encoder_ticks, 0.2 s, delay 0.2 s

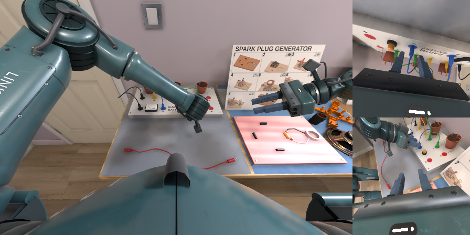R joints 105 89 -108 110 -39 58 -70, 408 -279 160, 22 80 -55, 97 -26 1, 36. L joints 109 -5 -124 99 -128 69 -58, 512 -58 67, 76 0 -65, -1 100 -1, 36. Torso joints 314. Base. Head 0 49. Camera 108 0 440, 66 0 -75, 0 -100 0
3243,3057,820,3304,1603,2712,1246,36,3286,1991,634,3173,595,2830,1384,36,314,0,0,2048,2049,2602

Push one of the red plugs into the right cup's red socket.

3228,3037,823,3362,1573,2652,1290,36,3361,2061,714,3243,753,2883,1346,36,314,0,0,2048,2049,2602
